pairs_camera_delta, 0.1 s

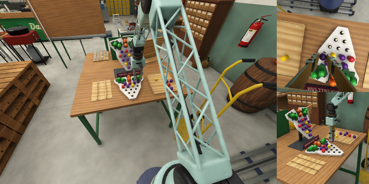R -3 -130 1082, 1 71 70, -97 17 -16, 32. Camera 1591, 0 -71 -70

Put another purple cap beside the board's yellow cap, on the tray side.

position x=-5 y=+8 z=+5 rotation rx=-0.3 ry=-0.4 rz=+0.4 grip=-32
